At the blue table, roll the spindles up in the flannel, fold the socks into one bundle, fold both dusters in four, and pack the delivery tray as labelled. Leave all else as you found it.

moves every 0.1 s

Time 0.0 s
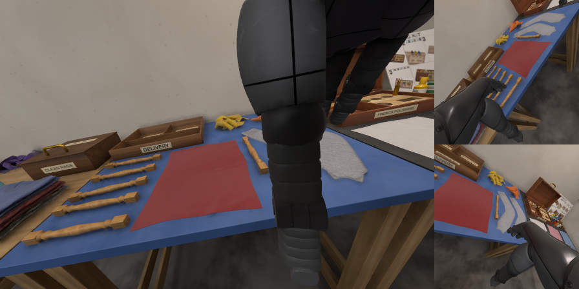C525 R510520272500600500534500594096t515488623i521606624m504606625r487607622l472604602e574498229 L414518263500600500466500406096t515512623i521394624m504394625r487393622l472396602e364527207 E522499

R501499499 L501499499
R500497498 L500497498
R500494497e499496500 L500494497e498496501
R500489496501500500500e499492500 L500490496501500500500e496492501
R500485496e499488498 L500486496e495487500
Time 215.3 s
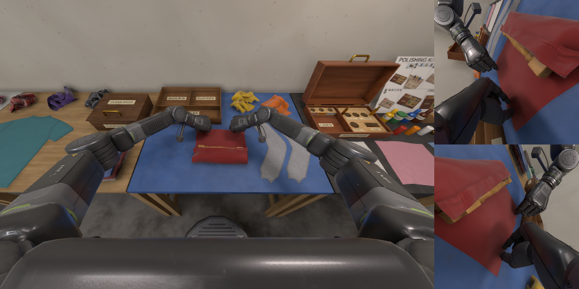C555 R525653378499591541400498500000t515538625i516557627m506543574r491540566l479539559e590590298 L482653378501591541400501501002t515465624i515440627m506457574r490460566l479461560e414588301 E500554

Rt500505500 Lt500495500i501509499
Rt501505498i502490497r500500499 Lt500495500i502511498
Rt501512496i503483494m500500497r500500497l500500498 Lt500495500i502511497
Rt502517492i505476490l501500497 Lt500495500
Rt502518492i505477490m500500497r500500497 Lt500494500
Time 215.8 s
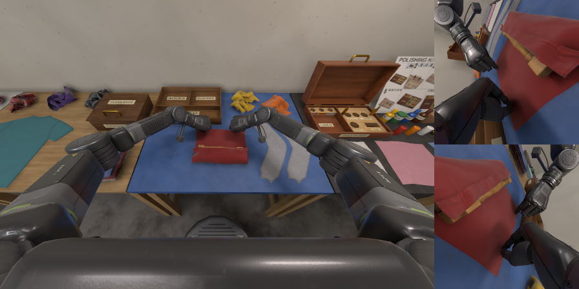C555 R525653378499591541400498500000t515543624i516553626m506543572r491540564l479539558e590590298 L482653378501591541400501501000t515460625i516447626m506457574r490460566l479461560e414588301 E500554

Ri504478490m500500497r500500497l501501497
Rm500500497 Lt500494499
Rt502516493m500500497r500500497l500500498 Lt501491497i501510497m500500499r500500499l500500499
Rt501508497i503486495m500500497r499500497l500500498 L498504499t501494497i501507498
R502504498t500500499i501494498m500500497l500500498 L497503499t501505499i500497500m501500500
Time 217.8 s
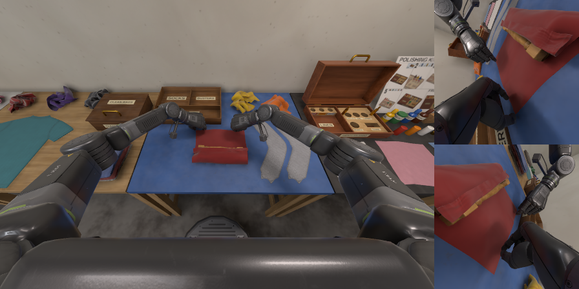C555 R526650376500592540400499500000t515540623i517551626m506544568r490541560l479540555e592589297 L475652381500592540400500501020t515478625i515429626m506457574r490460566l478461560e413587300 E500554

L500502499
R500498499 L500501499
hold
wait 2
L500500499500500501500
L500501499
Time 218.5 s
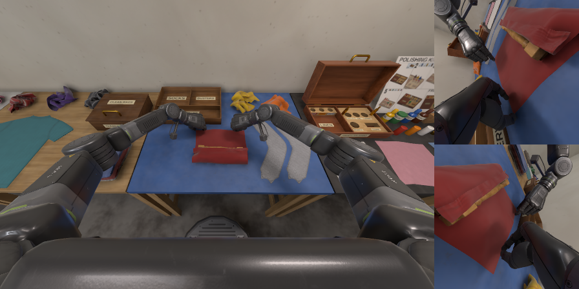C555 R526650376500592540400499500000t515540623i517551626m506544568r490541560l479540555e592589297 L474653381500592540400500501020t515478625i515429626m506457574r490460566l478461560e413587300 E500554

L500501500i500501499
hold
L499502500
hold
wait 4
Lt501495500i500503501
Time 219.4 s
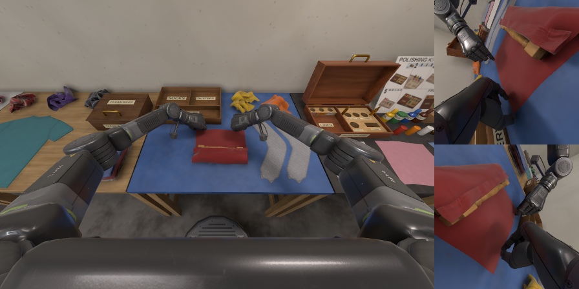C555 R526650377500592540400499500000t515540623i517551626m506544568r490541560l479540555e592589297 L474653381500592540400499501020t515477625i515429625m506457574r490460566l478461560e413587301 E500554

Lt500495500
Lt500494500
Lt500495500i500506500
L499503499t500495500i500507500
Lt500495500
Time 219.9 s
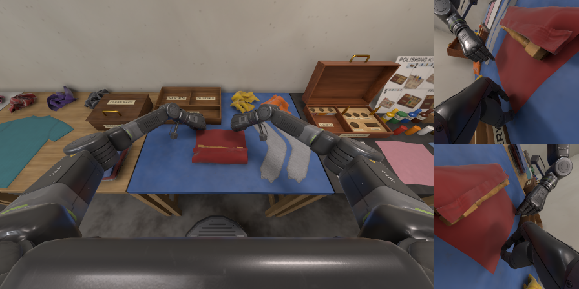C555 R526650377500592540400499500000t515540623i517551626m506544568r490541560l479540555e592589297 L475653381500592540400500501011t515470625i515432626m506457574r490460566l478461560e413588301 E500554

Lt500495500i501508500
L498503499t500495500i501509499
Lt500495500i501510499
Lt500495500i501511499
Lt500495500i501510499
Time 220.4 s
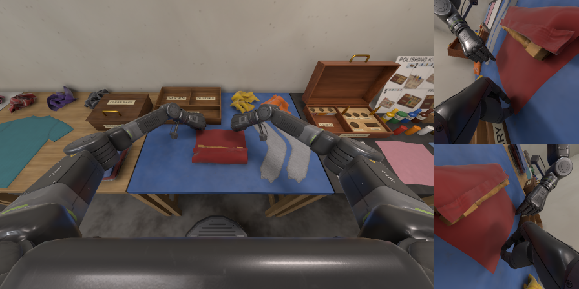C555 R526650377500592540400499500000t515540623i517551626m506544568r490541560l479540555e592589297 L475653381500591540400500501000t515462625i515439627m506457574r490460566l478461560e413588301 E500554

Lt500495500i502511499
Lt500495500i502511498
L497503498t500494500i502510498
Li501509498
Li501505499
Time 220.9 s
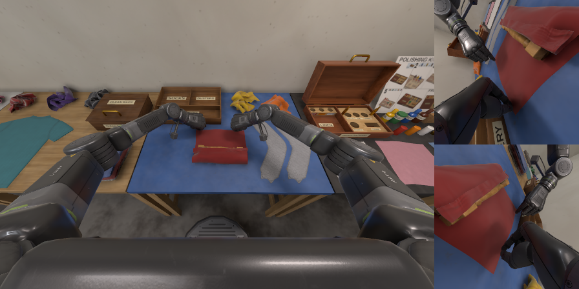C555 R526650377500592540400499500000t515540623i517551626m506544568r490541560l479540555e592589297 L475653381500592540400500501000t515458625i516446626m506457574r490460566l478461560e413587300 E500554

L498503499t501490496i502513495m500500499r500500499l500500499
Lt502482493i504521492m500500497r500500497l501500497
Lt503477490i505526488
Lt503478491i505525489m500500497r500500497
Lm500500497r500500497l501500498
Lm500500497l500500498
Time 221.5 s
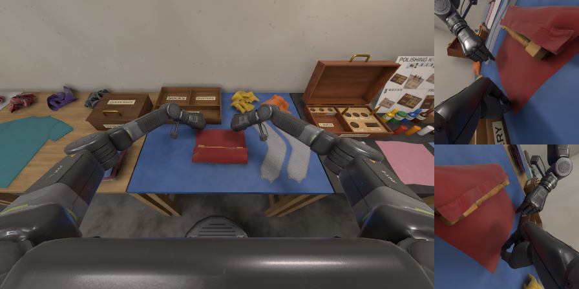C555 R526650377500592540400499500000t515540623i517551626m506544568r490541560l479540555e592589297 L475653381500592540400500501000t514456625i516448626m506457570r490460563l479460557e414588301 E500554

Lm500500497r500500497l500500498
Lm500500497r500500497l500500498
Lm500500497l500499498
Rt500502499i501497499 Lm500500497r500499497l500499498
Lm500500497l500499498
Lm500499498r500499498l500499498
Lm500499498r500499499
Lm500499499r500499499l500499499
Lr500499499
Lr500499499
Lr499498499
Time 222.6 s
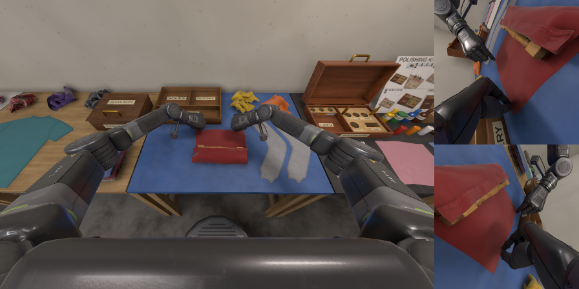C555 R526650377500592540400499500000t515540623i518551625m506544568r490541560l479540555e592589297 L475653381500592540400500501000t514456625i516448626m506455563r490457556l478458551e414588301 E500554

Ri500497499
hold
hold
hold
hold
hold
hold
hold
Rt500503500
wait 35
Rt500502499
hold
hold
hold
hold
hold
hold
hold
hold
hold
hold
Rt500503499
hold
L497502498
L497500498
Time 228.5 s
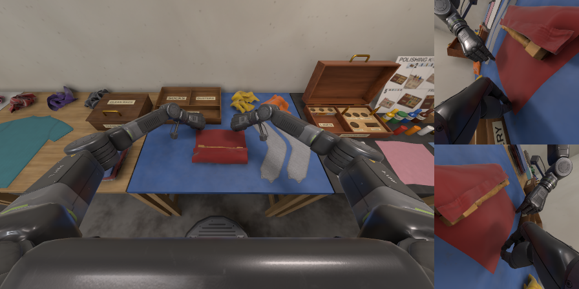C555 R526650377500592540400499500000t515540623i517551626m506544568r490541560l479540555e592589297 L475653381500592540400500501000t514456625i516448626m506455563r489457556l478458551e414588301 E500554

L498498498
L499496498
L500494498
L500493498
L500493498
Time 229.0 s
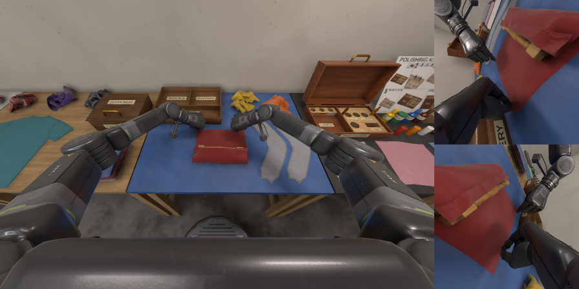C555 R526650376500592540400499500000t515540623i517551626m506544568r490541560l479540555e592589297 L475652381500592540400499501000t514456625i516448626m506455563r489457556l478458551e412587300 E500554

L500493498t502493497i502509497
L499494499t501497498i501505499m500500501r500501501l501501501
L499494499t501500498i501502499m500501504r500502504l501502503
L500494498t501498498m500501506r500502506l501502505
Lm500501506
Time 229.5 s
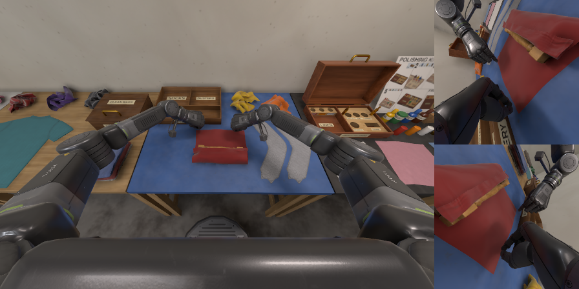C555 R526650376500592540400499500000t515540623i517551626m506544568r490541560l479540555e592589297 L474649380499592540400499501000t514461624i517450625m506456566r490459559l478460554e411585300 E500554

L501498499t500496499i500499500m500500505r500501504l501501503
Li500499500l500500502
Lt500496499m500500502r500500502
Lt500497499m500500502r500500502l500500501
Li500498501l501500501
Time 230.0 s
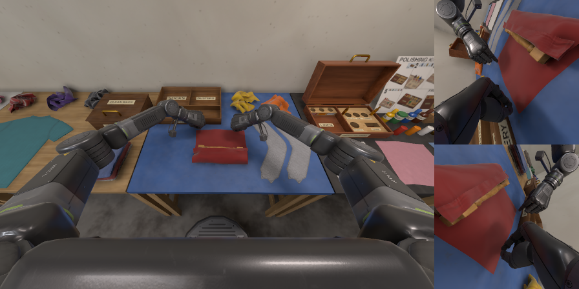C555 R526650376500592540400499500000t515540623i517551626m506544568r490541560l479540555e592589297 L475648380499592540400499501000t514461625i518450625m506456572r490459564l478461558e411585300 E500554

hold
Lt501496498i500499500
R500498499 L500498498499500500500t501494498i501503499m500500499r500500499l500500499
R502495498497500500500 L501495497496500500500m500500497r500500498l500500498
R503491497493500500500 L502492495493500500500i500502499r500500497
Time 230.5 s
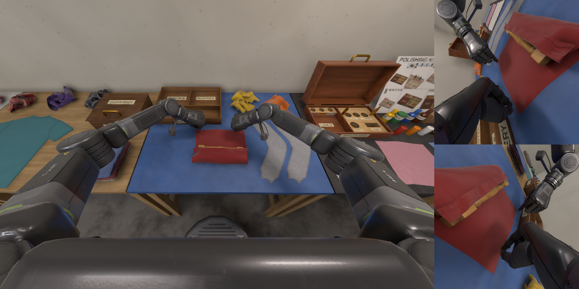C555 R527649376500593537400499500000t515540623i517551626m506544568r490541560l479540555e592588297 L475647380500593536400499501000t514460624i518450625m506456571r490460563l479461557e411585301 E500554

R504488497489500500500 L504489493490500499500t501495499i500501500
R504487497488500500500 L504489492488499499500t500496499i499500500
R505486497487500500500 L504488492487499500500r500500501
R505486497487500500500 L505488491488500500500t500495498i500502499r500499500
R504488497489500500500 L504490492490500500500t501495498m500500499r500499499
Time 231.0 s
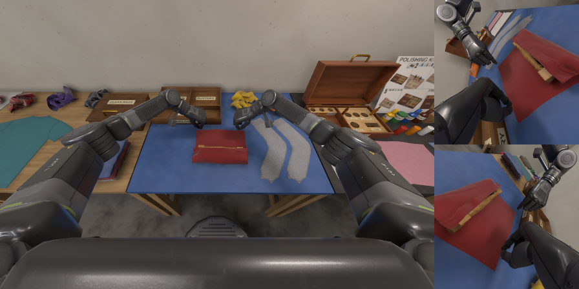C555 R529643374499598518400499500000t515540623i517551626m506544568r490541560l479540555e589584301 L477643375500598518400500501000t514460624i517448626m506456570r490460562l479461556e415581304 E500554

R503492497493500499500 L502492495492500500500l500499499
R501495498497500499500 L501495497t501497499i501500500
R501498499499500500500 Li500499500m500500501r500500501l501500500
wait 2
Li500499500l500500501
hold
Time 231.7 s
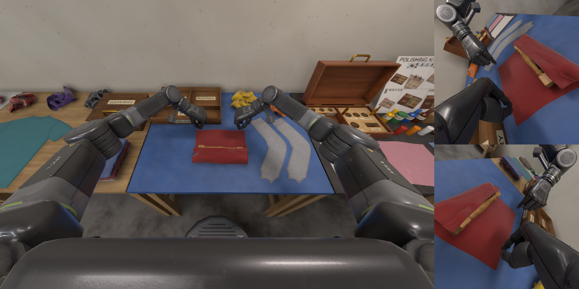C555 R530641374500599511400500500000t515540623i517551626m506544568r490541560l479540555e587582303 L478641374500599511400500501000t514461624i518450625m506456570r490459562l479460557e417580305 E500554

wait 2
Lt500498499i500496501m500500501
Lt500509501i499483503m500501511r500502504l501501501
Lt500526503i500461503m499489536r499501526l502504514
Lt500547500i502451500m498460551r497477553l500494538
Lt501542498i504456496m498444543r495447554l495462549
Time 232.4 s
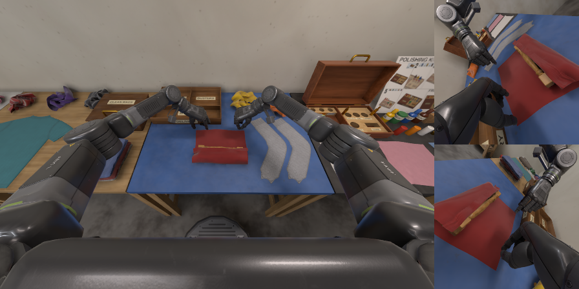C555 R530641374500599511400500500000t515540623i517551626m506544568r490541560l479540555e587582303 L478641374500599511400500501056t514494627i519410628m505436616r489453603l480463584e417580305 E500554

Lm499454520r498436533l490435532
Lt501513497r500454508l494445510
Lm500486499r502481499l498471495
Lr501492498l500489495
Lt500501500l500494497
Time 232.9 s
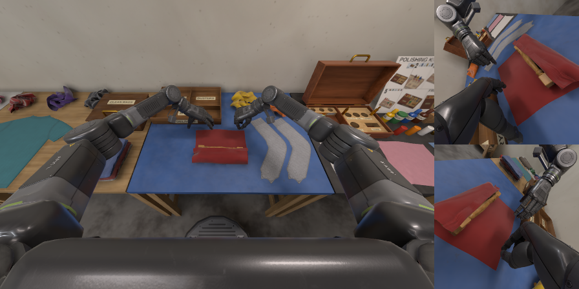C555 R530641374500599511400500500000t515540623i517551626m506544568r490541560l479540555e587582303 L478641374500599511400500501096t515513623i521393623m504396626r488396622l473401605e417580305 E500554

Li500501500
Li500501501
Rt500501500i500499500m500500501 Lt500498501i500502501
Rt500491502i499514503m500498511r499499502l501499501
Rt499470504i500533503m498508536r499498527l502495513 Lt500499500i500501500
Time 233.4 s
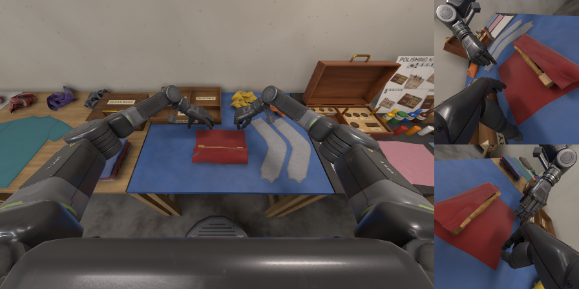C555 R530641374500599511400500500000t515536624i517558627m506542574r490540562l479540556e587582303 L478641374500599511400500501096t515512623i521395624m504394625r488393622l472396602e417580305 E500554

Rt500458502i503546500m498536553r497522555l500503538
Rt500457497i505541495m498561544r496552558l496535551 Li500499500
Rt501472495i504525495m499555522r498567534l491563536
Rl493559511
Rm500511499r501522498l497530496
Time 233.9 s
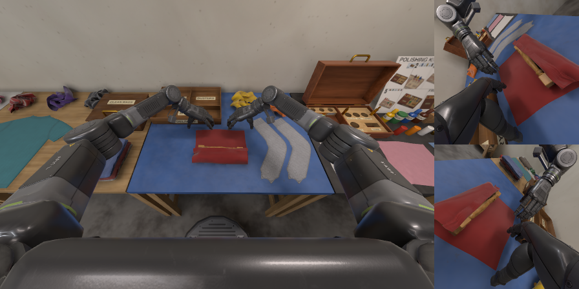C555 R530641374500599511400500500096t515489623i521606624m504603626r487600623l473591608e587582303 L478641374500599511400500501096t515512623i521394624m504394625r488393622l472396602e417580305 E500554

Rr500507498l500511495
Rt500500501l500505498
Rr500501500
hold
Rt500504501i500493501m500496500r500496500 L500499499t500491502i500502501m500503500r500503500l500502501
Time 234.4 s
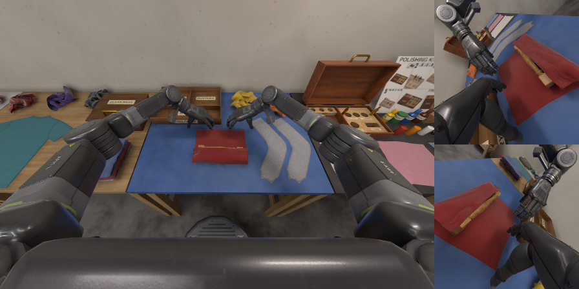C555 R530641374500599511400500500096t515488623i521606624m504606625r487607622l472603603e587582303 L478641374500599511400500501096t515512623i521394624m504394625r488393622l472396602e417580305 E500554

R499502500498500500500t500508501i500487501m500491500r500491500l500496502 L500503500498500500500t500486502i500508501m500508500r500508500l500506503
R499506501497500500500t500513502i500485501m500487501r500488500l500493504 L500507501497500500500t500483501i500511501m500512500r500512500l500508504
R499510502495500500500t500513501i500487500m500487500r500488500 L501511502495500500500t500488500i500513500m500512500r500512500
R500513503495500499500i500488500m500488500r500488500l500494503 L500513503495500500500t500490500i500511500m500512500r500512500l500504502
R499513503496500499500i500488500m500488500r500488500l500492503 L501513503496500500500t500488500i500512500m500512500r500512500l501507503
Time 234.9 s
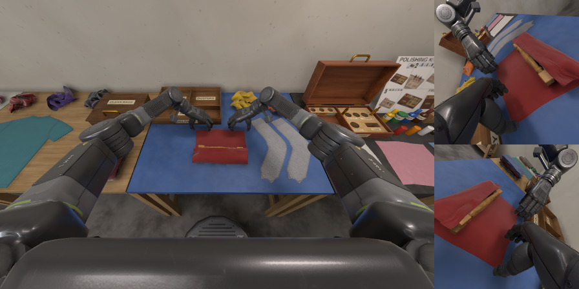C555 R529647375500600504400500500067t515504625i521584625m504588625r487589622l472595607e580583305 L478647375501600503400501500066t515492624i521411625m504410625r488410622l472404607e424581307 E500554

R500512502497500500500t500502498i500488500m500488500r500488500l500491503 L500513503497500500500t500491500i500512500m500512500r500512500l501511503
R500510502497500500500t500508499i500495500m500488500r500488500l500490502 L500511503497500501500i500512500m500512500r500512500l500515502
R500508501t500511500i500495500m500495500r500495500l500488500 L500508502t500497500i500505500m500505500r500505500l500513501
R499503500t500512500i500498500m500495500r500495500l500490500 L500503500i500505500m500505500r500505500l500505500
Rt500501500m500499500 L499500498500500500500t500498500m500504500r500503500l500504500
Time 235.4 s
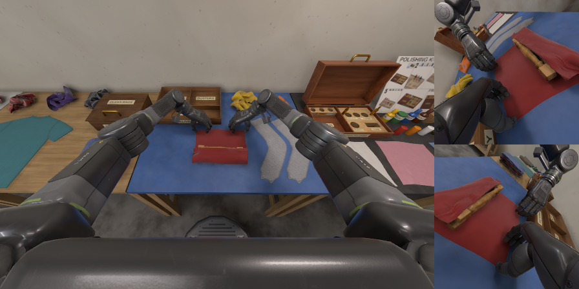C555 R529651376500600500400500500045t515515624i521574625m504575625r487576622l472578609e572583307 L478651377500600500400500500045t515483624i521424625m504423626r488423622l473421610e435582309 E500554

R500499499500500500500t500506499i500495499m500496499 L500498498t500501500i500501500m500501500
Rt500503500i500499500m500499500 Lt500495499i500503499m500502499
Rt500505500i500501500 Lt500498500i500501500m500501500
R500498498t500505500i500499500m500499500 Lt500496500i500502500m500502500
Rt500501500i500501500m500501500 Lt501491499i500505500m500503500
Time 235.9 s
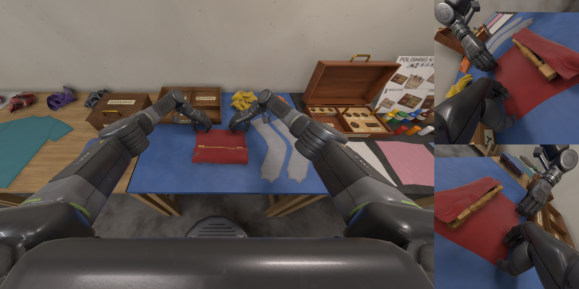C555 R529651376500600500400500500039t515519624i521573625m504574625r487575622l472577610e572583307 L478651377500600500400500501039t515480624i521427625m504426625r488425622l472423609e436582309 E500554

Lt500501500i500499500m499500500
Rm500501500 Lt500502500i500498500m500499500
hold
hold
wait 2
R499498498 L500498497
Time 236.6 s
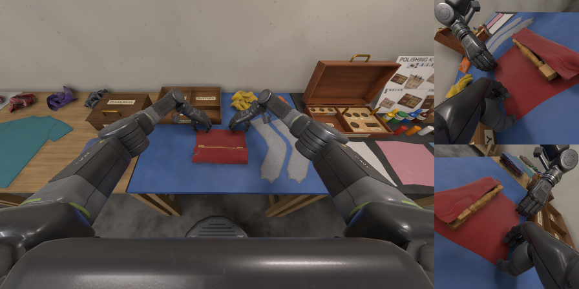C555 R529651376500600500400500500040t515520624i521574625m504574625r487575622l472577610e572583307 L478651377500600500400500501039t515480624i521426625m504426625r488425622l472423609e435582309 E500554

hold
hold
hold
R501502499 L500502499
R501505499 L500505499
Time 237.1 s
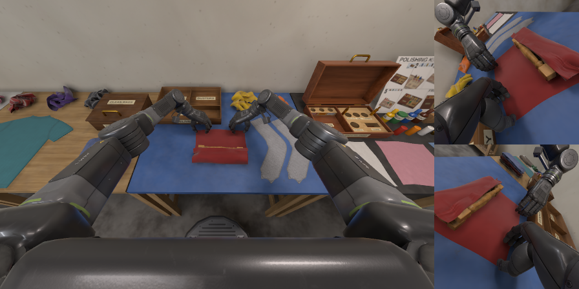C555 R530652376500600500400500500040t515520624i521574625m504574625r487575622l472577610e572583307 L478652377500600500400500501039t515480624i521426625m504426625r488425622l472423609e435582309 E500554

R500504498
R499501498 L500500498
hold
hold
R500499498 L499500498
R500501498 L500501498
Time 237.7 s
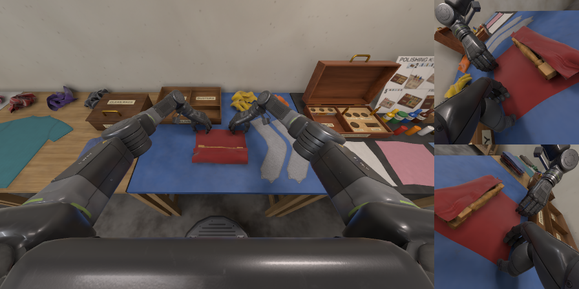C555 R529653376500600500400500500039t515520624i521574625m504574625r487575622l472577610e570584307 L478653377500600500400500501039t515480624i521426625m504426625r488425622l472423609e437582309 E500554

R500502499 L500502498
R500503499 L500503498
R500504498 L499503498500500500500
Rm500500501
hold
R501503498t499501501i500501501 Lt500501501
hold
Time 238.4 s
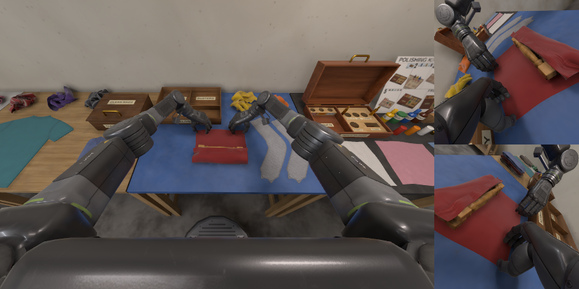C555 R529653377500600500400500500040t515519624i521573625m504574625r487575622l472577610e569584308 L478653377500600500400500501039t515480624i521426625m504426625r488425622l472423609e438582310 E500554

Rm500501501
Ri500501500
Lt499501500
hold
Rt500507500i500494500m500495500r500495500l500496500 Lt500495500i500505500m500505500r500505500l500504500
hold
R500503499i500494500m500495500r500495500 Lr500505500l500504500
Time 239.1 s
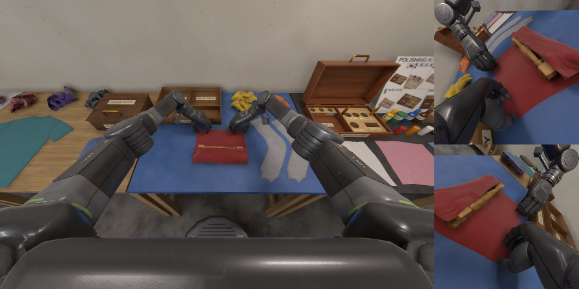C555 R529653377500600500400500500033t515523625i521570626m504571626r487570622l472573610e569584308 L478653377500600500400500501034t515478625i521430625m504428625r488429622l472427609e439582310 E500554

Rt500507499i500493499m500494499r500495500l501495500 L500503498t500494500i500505500m500505500r500505500l500505500
Rt500507499i500493499m500494499r500495500 Lt500494500i500504500m500505500r500505500l500505500
R501503498i500493500m500495500r500495500l500495500 Lt500494500i500505500m500505500r500505500l500505500
Rt500505500i500493500m500496501r500495500l500495500 Lt500493499i500505500m500506499r500505500l500505500
Rt500504500i500498499m500496500r500495500l500495500 L499502497t500493499i500505500r500505500l500506500
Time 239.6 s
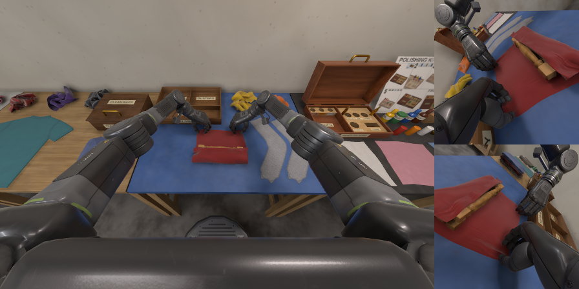C555 R529653377500600500400500500019t515531624i521566627m504564626r487563622l472567610e569584308 L478653377500600500400500501023t515472625i521437625m504432626r488437622l472434609e439582310 E500554

Rt500503500i500499499m500495500r500495500l500494500 Lt500494499i500505500m500501499r500505500l500506500
Rt500504500m500494500r500495500l500494500 L499503498t500495500i500505500r500505500l501506500
Rt500504500m500495500r500495500l500494500 Lt500496500i500506499r500505500l501506500
Rt500504500m500494500r500494500l500494500 Lt500496500i500501499r500505500l500506500
R501504498t500505500m500494500r500494500l500494500 Lt500496500r500505500l500506500
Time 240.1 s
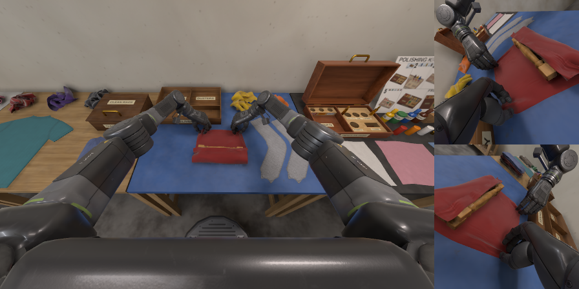C555 R529653377500600500400500500012t515535625i521568626m504557626r487556622l472558610e569584308 L478653377501600500400501501015t515466624i521439626m504433625r488444622l472443610e438582310 E500554

Rt500505500m500494500r500494500l500494500 Lt500496500r500506500l500506500
Rt500505500m500494500r500494500l500494499 Lt500496500i499500500r500506500l500506500
R501503498t500506500m500494500r500495500l501494499 L500503498t500496500i500499500r500506500
Rt500507500m500495500 Lt500496500
Rt500507500 Lt500495500i500499500
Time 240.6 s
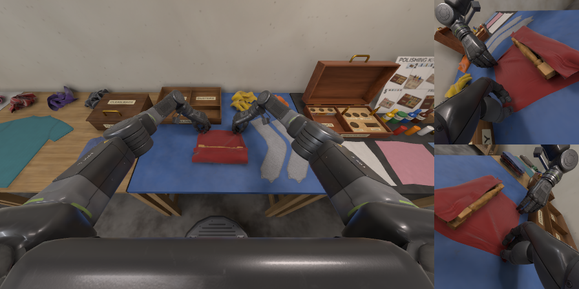C555 R529653377500600500400500500003t515540626i521565626m504549626r487548622l472549609e569584308 L478653377500600500400500500011t515461625i521439625m504432625r488452622l472450610e438582310 E500554

Lt500495500
Rt500510496i500495499m500497498r500502500l500503500 Lt500493499i500499500
Rt501518493i500489497m501495497r500501500l500501500 L501503498
Rt502523490i499487496m501493496 Lt500495499r499494500l500497500
Rm501494497 L501502497t501492497i500503499m500501500r500487500l500487500
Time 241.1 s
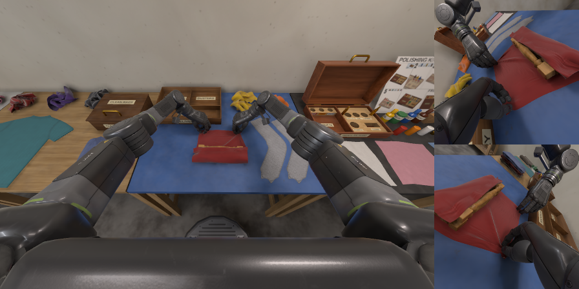C555 R529653376500600500400500500000t516550623i521561625m504546625r487548622l473550609e569584308 L478653377500600500400500500006t515456625i521437625m504432625r487450622l472449610e439582310 E500554

R501502498500501500500t501516493 L501502497t502485494i499508498m500503499
R501502498 Lt502483492i499510498m500505499
Ri500490497 L500502498i500508498
R501503498
Li500508497r500501500l501501500
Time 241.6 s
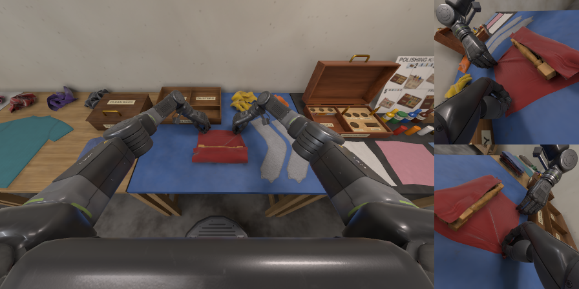C555 R529653376500600500400500501000t517552623i521562625m504546625r487548622l473550609e570584308 L478653377501600500400501501000t514447621i521440625m504437624r488440622l472438610e438582309 E500554

R500499499500500500500 L500499499500500500500t501506504i500503501m500502502r500506500l501506500
hold
Lt501504502m500503501r500506499l500506500
Li500506500m500505500r500506499l500506500
Li500507500m500506500r500506500l500506500
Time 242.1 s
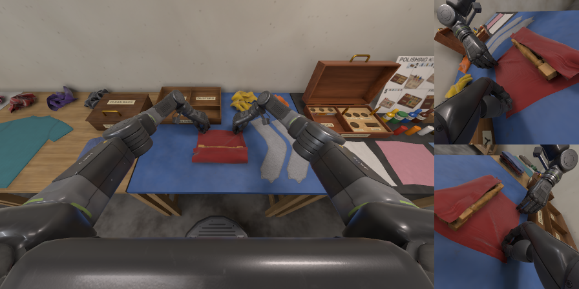C555 R529653376500600500400500501000t516554622i522561625m505544624r487548622l473550609e570584307 L478653377501600500400501501000t515454624i522443626m504442626r488448621l472446610e438582309 E500554

Li499508499m500505500l500506499
Li499509498m500506500r500504500
R500498499 L499500498m500506500
R500495498501500500500 L498496497502500501500i500507498m500506500
R500490497503500499500 L498492495503500501500m500506499
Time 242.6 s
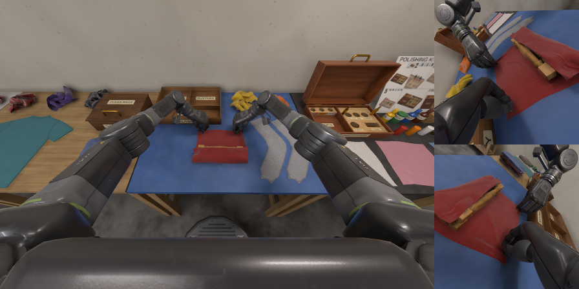C555 R529652376500600501400500501000t516554622i522562625m505544624r487548622l473550609e571584307 L478652377500600502400500501000t514457625i522449626m504449626r488453622l472451609e435582308 E500554

R500487495505500499500 L498488493505500501500t501493497i499507497m500502498
R500486493506500500500 L500486492506500500500t502484494i498510496m500503497
R500487493505500500500 L500487492505500500500t503477491i498514495m501505497
R500490494504500500500 L501490493504500499500
R499494496503500500500t500505497i499492498m500502499r500502500l500503500 Lt502495498i499505498m500502499r500496500l500496500
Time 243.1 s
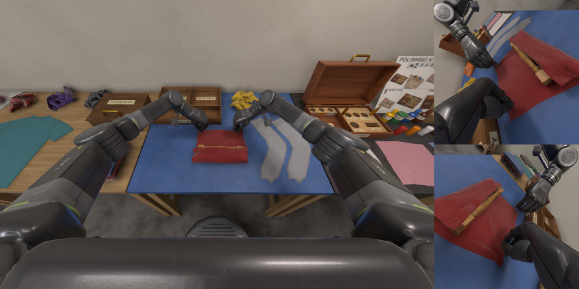C555 R529646374501599510400501501000t516554622i522562625m505544624r487548622l473550609e583585303 L478647374500599510400500501000t514455624i522450625m504449626r488453622l472451609e421583305 E500554

Rt499496500i499497499m500504500 L499498498501500500500t501502500i499500500m499500500
Rt499493501i500499500m499505501
Rt499493501r500501500 L500499499i500499500
Ri500499500 Lt501497499m501501500
Rm500503501 Li500501500
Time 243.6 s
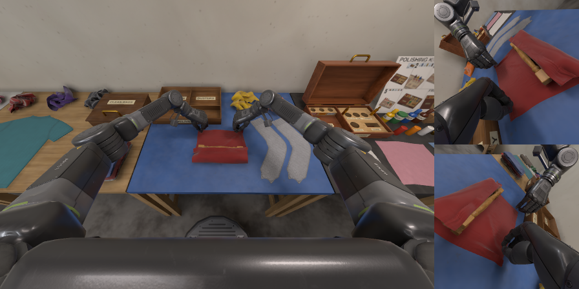C555 R529646374501599511400501501000t516549622i522562625m504547624r487551622l473553609e584585303 L478647374500599511400499501000t513459625i521450625m504450626r488449622l472447609e420583305 E500554

Lt501497499
Rt498497501i500499500 L501499499
Lt501497499
hold
Ri499499499 Lm500501499
Lt501497499
Ri499499499 Lt501496499i499502499
hold
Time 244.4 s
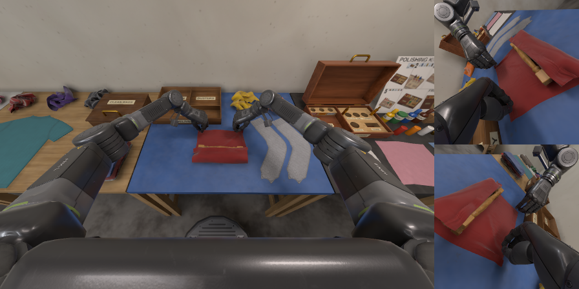C555 R529646374501599511400501501000t516549622i521561625m504548624r487551622l473553609e584585303 L478647374500599511400499501000t514458624i521449626m504450625r488449622l472447609e420583305 E500554

Rt498498501
Lt502495499i500503499
Lt501496498i500503499
hold
Lt501497499i500502499
Lt501495499i500503499
hold
Rt498492502i500502501m500507502r500505501l499505502
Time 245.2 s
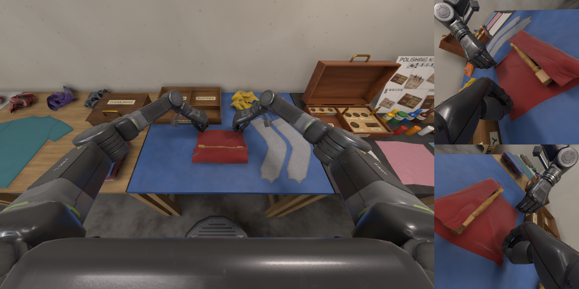C555 R529646374501599511400501501000t516549622i521561625m504548624r487551622l473553609e584585303 L478647374500599511400499501000t514457624i522448626m504449625r488449622l472447609e420583305 E500554

R499499500t498477504i501512501m500517503r500514501l497516503 Lt501496499
R498500500499500500500t498464503i500518501m499528502r499532501l499524502 Lt501497499i499502499
R497500500t499471501i500519500m500529500r500526500l501526499
R497501500499500500500t500478499i500513500m500519499r501516499l502518498
R497501500498500500500t501490499m500511499r501508498l502511498 Li500503499
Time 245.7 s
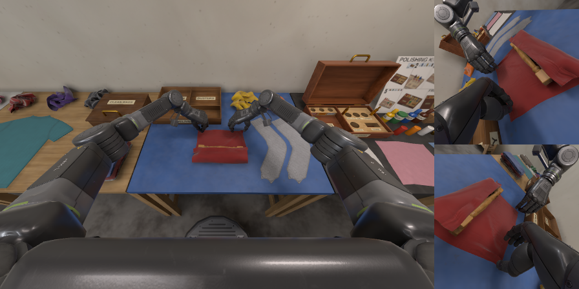C555 R528647374501600509400501501051t514515625i521582626m504580626r487581623l472582610e582585303 L478647374500599511400499501000t514457624i521448626m504449625r488449622l472447609e420583305 E500554

R496501500498500500500 Lt501496498
R496501500498500500500
R496501500498500500500
R497501500498500499500
R497502500
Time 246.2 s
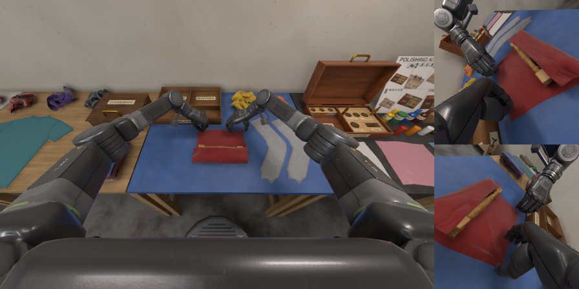C555 R526648375501600505400501501060t515509624i521584626m504584625r488585622l473587609e578584305 L478647374500599511400499501000t514457624i522449626m504449625r488449622l472447609e420583305 E500554

R497502500499500500500
R498502500498500500500
R497502500
R498503500499500499500
R499504499498500499500
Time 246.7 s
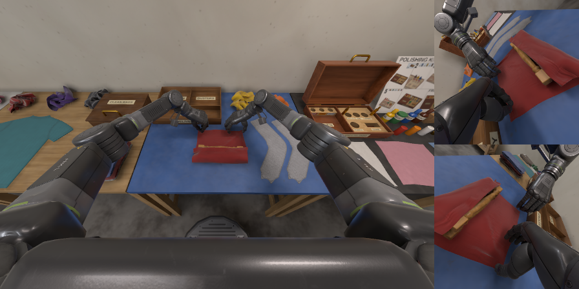C555 R525650375502600502400502501060t515509624i521584626m504584625r488585622l473587609e573584307 L478647374500599511400500501000t514457624i522449626m504449625r488449622l472447609e420583305 E500554

R500504499
R500503499499500500500
R499502499
R500501499
R500500499500500500500
